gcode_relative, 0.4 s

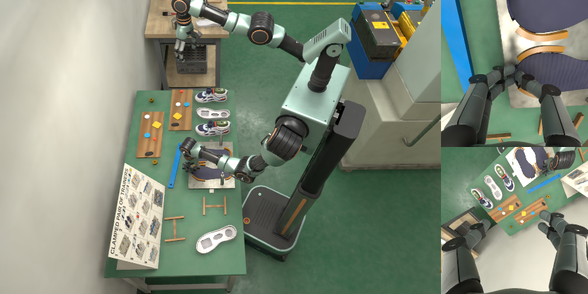R 625 -15 1467, -1 0 -100, 5 100 0, 83, tips 0 -51 145, 12 49 147, -12 49 147. L 499 228 896, 0 0 -100, -92 -38 0, 0, tips 0 9 145, 12 -7 146, -12 -6 147. Base. Camera 19 848 2323, 24 -49 -84, -88 -47 2

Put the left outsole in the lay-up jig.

T1 G91 G1 X0.0 Y0.0 Z0.0 A0.0 B0.0 C0.0 S83.5
T2 G91 G1 X0.0 Y0.0 Z0.0 A0.0 B0.0 C0.0 S14.6
T2 M100 (thumb) 0.0 8.2 0.7
T2 M100 (index) 0.0 -8.9 0.5
T2 M100 (middle) 0.0 -9.1 0.4
